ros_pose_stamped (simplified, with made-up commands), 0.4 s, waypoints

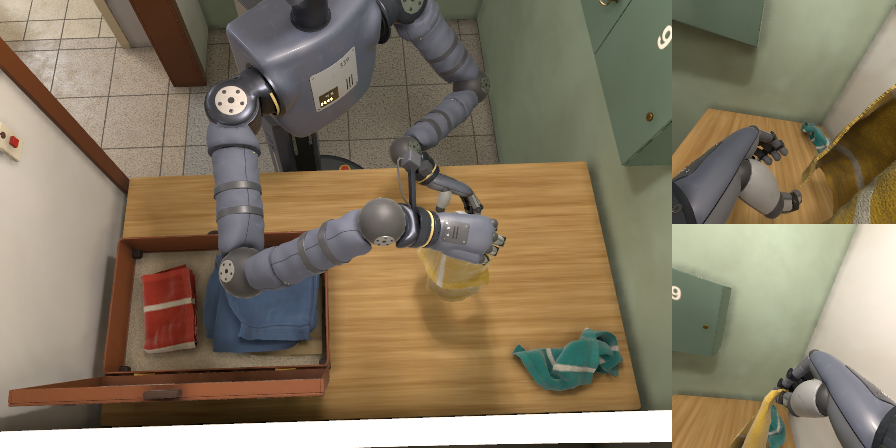R 584 -45 548, 15 53 -83, 79 44 42, 0, tips 13 45 124, 22 53 126, 3 50 126, -12 47 122, -28 49 109. L 504 60 229, 70 -39 -59, -49 -87 0, 52, tips 15 -14 124, 21 -81 125, 4 -80 125, -13 -81 122, -28 -83 109. Base. Camera 661 -430 1402, -28 21 -94, 65 76 -2
right_pose: {position: {x: 0.5841, y: -0.0452, z: 0.5477}, orientation: {x: -0.448, y: -0.845, z: -0.284, w: 0.061}}
right_gripper: {position: 0.0000}
right_thumb: {thumb_x: 0.0133, thumb_y: 0.0451, thumb_z: 0.1240}
right_index: {index_x: 0.0218, index_y: 0.0531, index_z: 0.1265}
right_middle: {middle_x: 0.0027, middle_y: 0.0504, middle_z: 0.1259}
right_ring: {ring_x: -0.0124, ring_y: 0.0466, ring_z: 0.1218}
right_little: {little_x: -0.0280, little_y: 0.0492, little_z: 0.1093}
left_pose: {position: {x: 0.5038, y: 0.0595, z: 0.2294}, orientation: {x: 0.862, y: -0.228, z: 0.438, w: 0.113}}
left_gripper: {position: 0.0518}
left_thumb: {thumb_x: 0.0152, thumb_y: -0.0136, thumb_z: 0.1241}
left_index: {index_x: 0.0207, index_y: -0.0805, index_z: 0.1252}
left_middle: {middle_x: 0.0040, middle_y: -0.0803, middle_z: 0.1252}
left_ring: {ring_x: -0.0129, ring_y: -0.0810, ring_z: 0.1219}
left_little: {little_x: -0.0276, little_y: -0.0829, little_z: 0.1091}
base: {forward: 0.0000, left: 0.0000, turn_left: 0.000}

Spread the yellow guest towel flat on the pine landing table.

right_pose: {position: {x: 0.5839, y: -0.0474, z: 0.5511}, orientation: {x: -0.527, y: -0.799, z: -0.288, w: 0.037}}
right_thumb: {thumb_x: 0.0219, thumb_y: 0.0879, thumb_z: 0.0962}
right_index: {index_x: 0.0183, index_y: 0.0244, index_z: 0.1115}
right_middle: {middle_x: 0.0058, middle_y: 0.0358, middle_z: 0.1179}
right_ring: {ring_x: -0.0124, ring_y: 0.0473, ring_z: 0.1218}
right_little: {little_x: -0.0279, little_y: 0.0500, little_z: 0.1093}
left_pose: {position: {x: 0.5038, y: 0.0596, z: 0.2294}, orientation: {x: 0.862, y: -0.228, z: 0.438, w: 0.113}}
left_gripper: {position: 0.0522}
left_thumb: {thumb_x: 0.0152, thumb_y: -0.0129, thumb_z: 0.1244}
left_index: {index_x: 0.0207, index_y: -0.0813, index_z: 0.1250}
left_middle: {middle_x: 0.0038, middle_y: -0.0804, middle_z: 0.1249}
left_ring: {ring_x: -0.0129, ring_y: -0.0811, ring_z: 0.1218}
left_little: {little_x: -0.0274, little_y: -0.0829, little_z: 0.1093}
